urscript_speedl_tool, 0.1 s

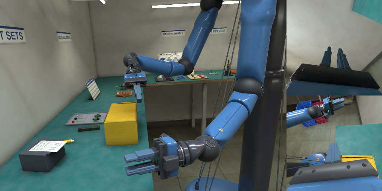R -31 235 776, 15 64 -75, -98 0 -20, 0. L -50 301 424, -95 -4 -31, 0 99 -13, 22. Base. Camera 449, -2 28 96, 100 6 0

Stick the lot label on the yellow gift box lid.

speedl(in_tool([0.000, 0.000, 0.000, 0.00, 0.00, 0.00]), a=5) # right
rq_move(255) # right
speedl(in_tool([0.008, 0.069, -0.031, -0.19, 0.29, -0.42]), a=5) # left
rq_move(196) # left
set_base([0.000, 0.000, 0.00])
